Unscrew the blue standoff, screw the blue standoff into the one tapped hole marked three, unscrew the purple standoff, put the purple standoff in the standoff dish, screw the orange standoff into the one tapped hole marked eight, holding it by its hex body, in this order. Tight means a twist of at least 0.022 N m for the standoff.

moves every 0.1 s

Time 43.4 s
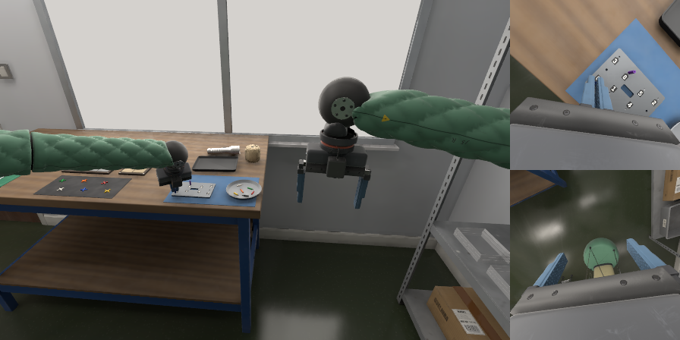C529 R539584366500600500598500482110e653548315 L423633457473587542584500554004e354546343

L501499498500443500500e549504537
L501499498501441500500
L501499497500440501500e552511533
L501499497500440500500
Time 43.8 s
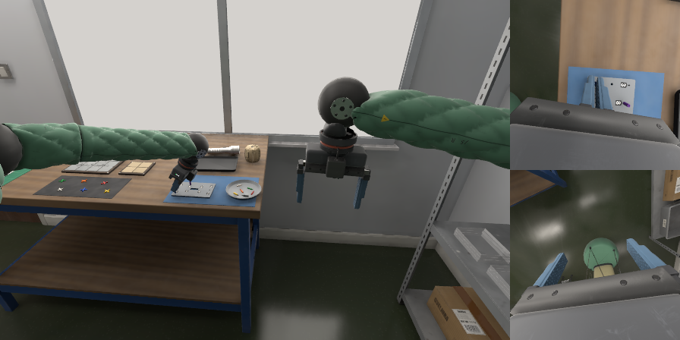C529 R539584366500600500598500482110e652548315 L422634456450587506513501599004e372548355

L502499497501442500500e545519525
L501498497501441500500
R500498499 L502498498501445500500
L502498498500465500500e526516512
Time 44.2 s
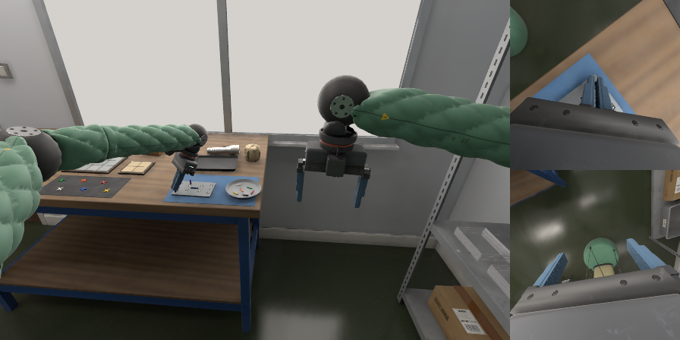C529 R539584366500600500598500481110e652547315 L422633455459587471443500582004e384554362

L501498498500487500500
hold
L501498498
L501499498500501500510
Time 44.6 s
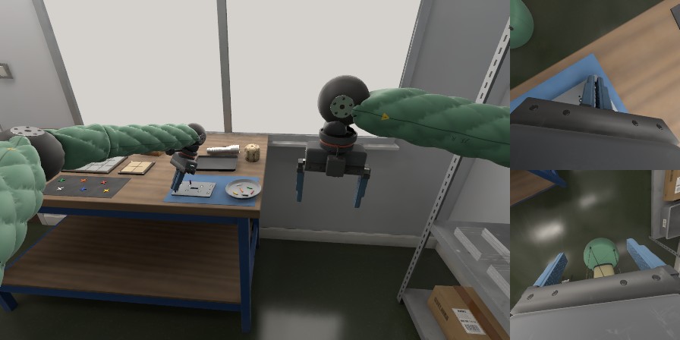C529 R539584366500600500598500482110e652547315 L422633455463587467433500575004e385554363

L501499499500500500509
R501499498
hold
L501497498500504500500
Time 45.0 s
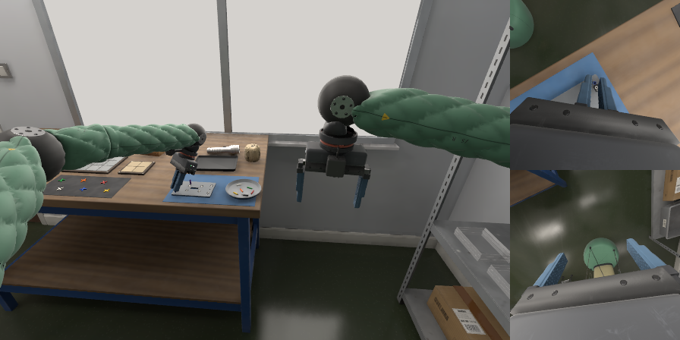C529 R539584365500600500598500482110e652547315 L422633455463587467434500575013e386554363

L500497498500525500500
L500498499500546500500e492491496
L500497500500557500500
L500497500500558500500e477491488
